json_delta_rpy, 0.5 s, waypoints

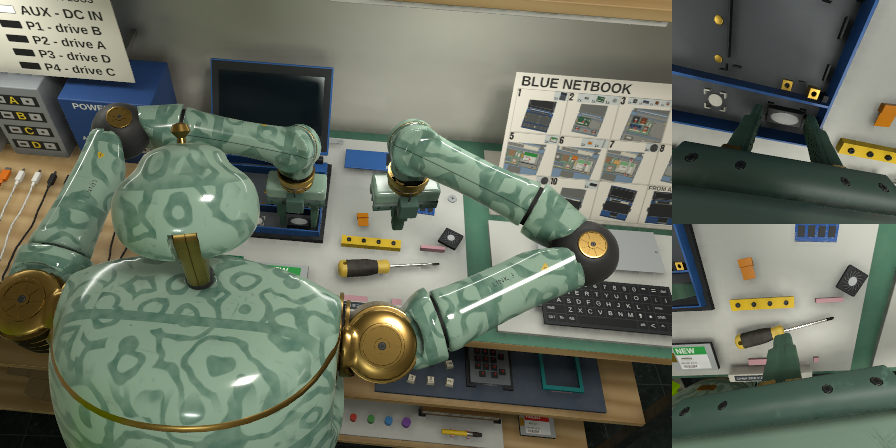R 403 -274 974, 5 1 -100, 17 -99 0, 0. L 465 -82 875, 1 -1 -100, 1 -100 1, 52. Base. Camera -261 -186 1842, 60 2 -80, 8 -100 3

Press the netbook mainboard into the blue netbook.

{"right": {"position": {"x": 0.0, "y": 0.1, "z": -0.1}}, "left": {"position": {"x": -21.2, "y": 24.2, "z": 40.8}}}
